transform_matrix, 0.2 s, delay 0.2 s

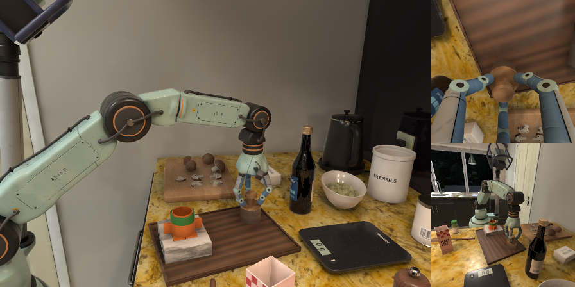R 586 210 1047, 0 0 -100, -87 49 0, 43, tips 0 -28 147, 26 15 148, -26 15 148. Base. Camera 394 -624 1493, 10 95 -30, 99 -10 0
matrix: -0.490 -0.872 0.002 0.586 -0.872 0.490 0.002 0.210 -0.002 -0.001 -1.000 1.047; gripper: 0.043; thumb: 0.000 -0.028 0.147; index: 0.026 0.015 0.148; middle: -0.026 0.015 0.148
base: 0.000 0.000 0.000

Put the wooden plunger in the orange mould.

gripper: 0.006; thumb: 0.000 -0.016 0.147; index: 0.012 0.007 0.146; middle: -0.012 0.007 0.147
